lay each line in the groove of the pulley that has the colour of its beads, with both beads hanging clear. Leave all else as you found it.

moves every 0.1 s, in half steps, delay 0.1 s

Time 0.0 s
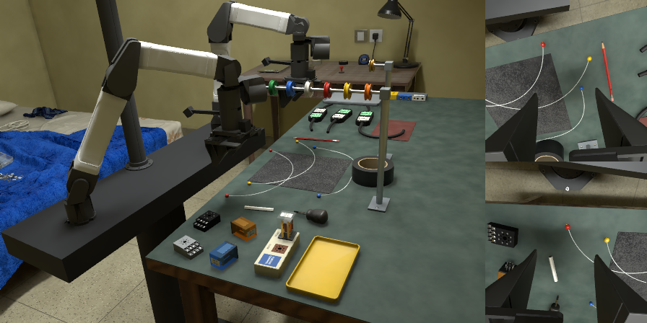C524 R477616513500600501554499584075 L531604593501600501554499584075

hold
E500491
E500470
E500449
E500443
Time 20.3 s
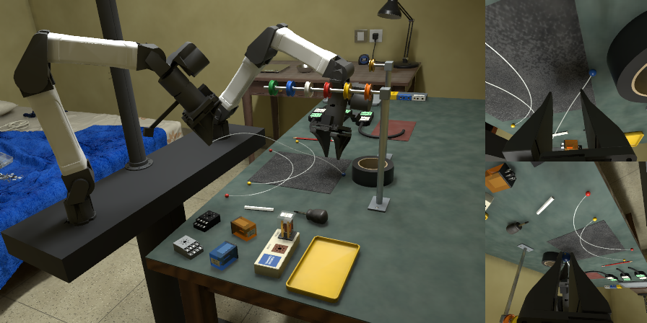C524 R472595505555582517470500595011 L557633541475591468580500440036

R513434595500510500500
R508434592500510500500
R498438586500508500500
R470454558498506500500
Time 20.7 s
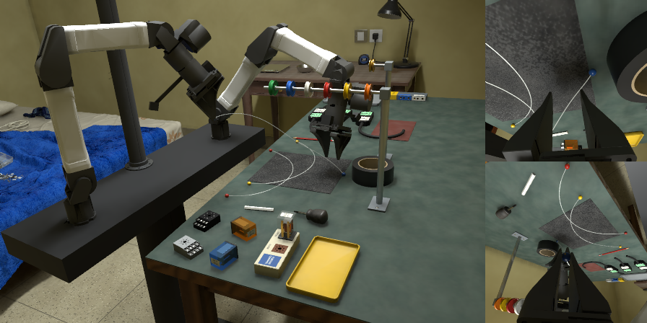C524 R474584521556581514475500597011 L557633541475591468580500440036

R444472526
R435488504
R440488499
R443490494
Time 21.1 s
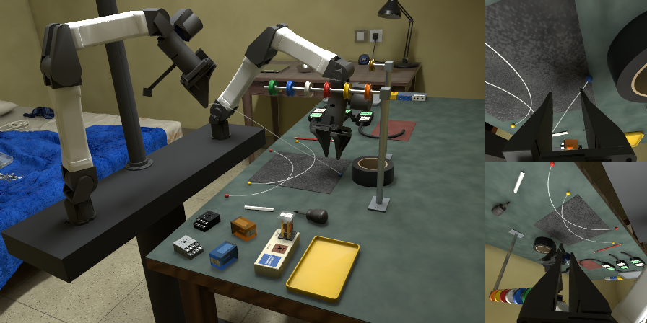C524 R466580526556582513477500597011 L557633541475591468580500440036

R449492493
R463496492
hold
hold
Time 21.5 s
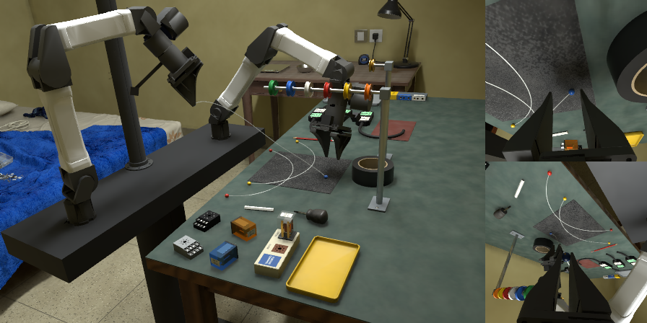C524 R460578526557581513477500597011 L557633541475591468580500440036

hold
hold
hold
hold
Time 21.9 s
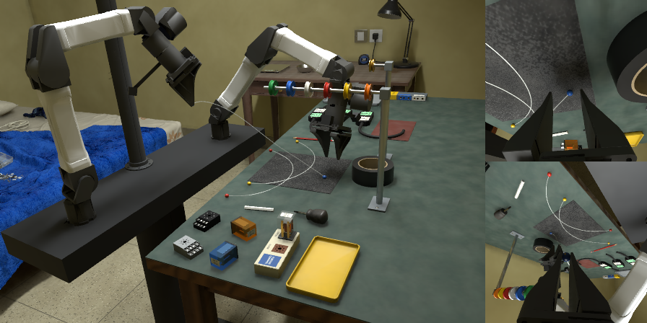C524 R459578526557581513477500597011 L557633541475591468580500440036

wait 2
R498514472500498498500 L496508493498502502500
R505528446502496498500 L493512485498504502500
R507542419503494497500 L490514484498506502500
R510548404503494495500 L487514480498508502500
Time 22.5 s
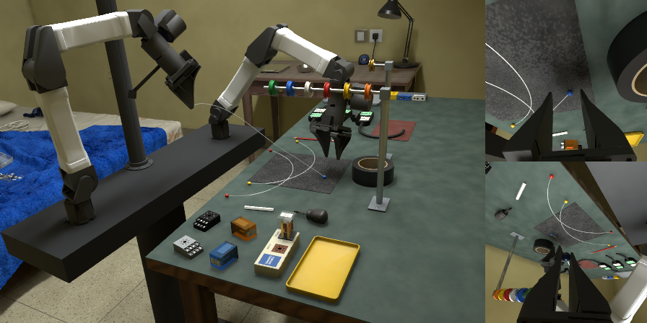C524 R460582519557581514475500597011 L556634540474591468579501439036

R508554394503492495500 L485514477498510502500
R507558392501492496500 L484514475498510502500
R509560390501492496500 L484514475
R507560390501492496500 L486514474498508500500
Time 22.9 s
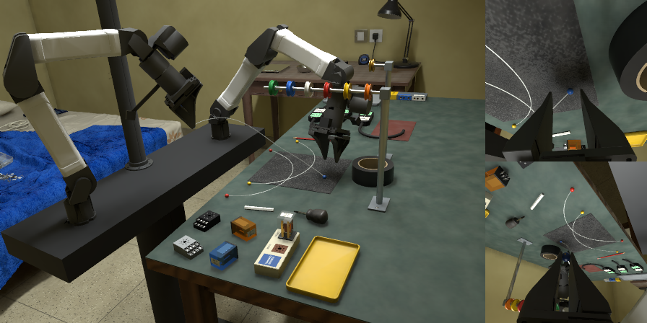C524 R461591503557580517472500596011 L554635537473591469577501436036

R507558390501492496500 L489514476498508500500
R505560390501492496500 L489514476498508500500
R505564390502492498500 L491512475497508503500
R501568393502492500500 L491510475496508501500
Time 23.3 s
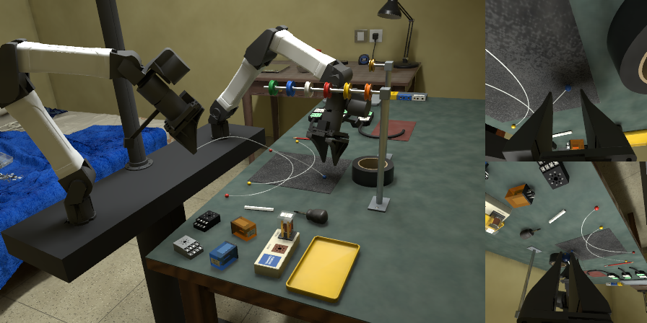C524 R462601484558580519468500595011 L553636534472591469574500433036

R501560403502492500500 L494508475
R502552418 L495508477498506500500
R503536446502496500500
R500522473 L499504488498504500500
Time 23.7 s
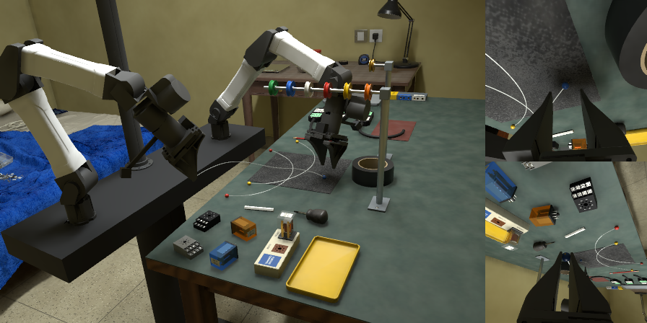C524 R463610468557579522465500594011 L552637531471591469572500431036

hold
hold
hold
hold
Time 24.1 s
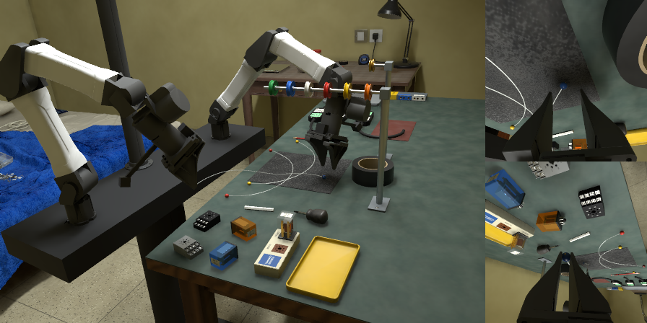C524 R463611466557579522464500593011 L552637531471591469572500430036

L486508485498500498500
L477514478
L471528480498500502500
L475530489501500504500
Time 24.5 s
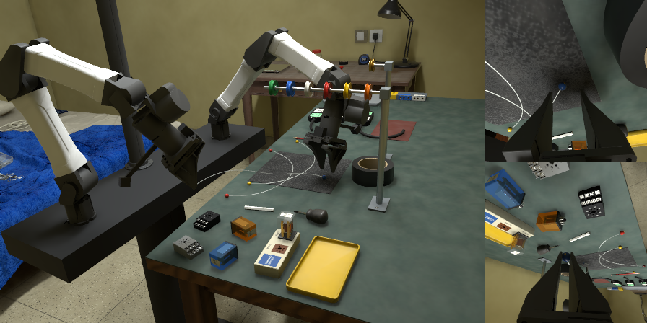C524 R463611466557579522464500593011 L549640529471591469572500430036

L486524493
L489522496
L489522498
L489522498
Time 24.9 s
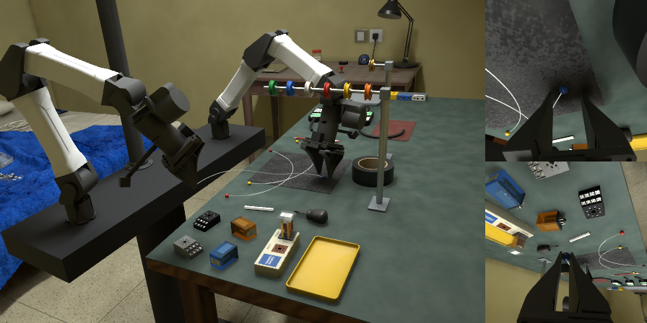C524 R463611466557579522464500593011 L548643528471591469572499431036

hold
hold
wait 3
L490500500
L490490500500500502500
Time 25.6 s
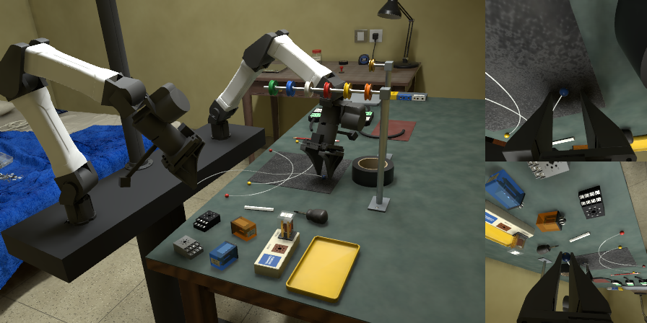C524 R463611466557579522464500593011 L548643528471591469572499431036

L490498500
L493510497
L493514497
L495514495
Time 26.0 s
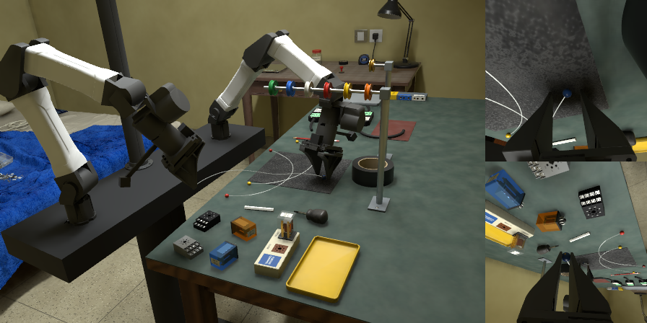C524 R463611466557579522464500593011 L548644529471591469572500431036

hold
hold
L493508497500500502473
hold
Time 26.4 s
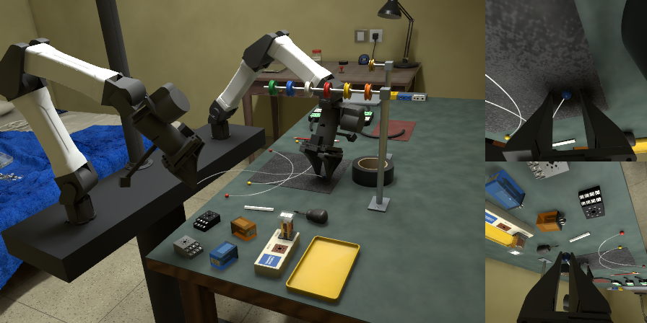C524 R463611466557579522464500593011 L548644529471591469572499431023

hold
L493508497500500502497
R500504502 L492506500
R504488509502496498500 L490488512496498501500
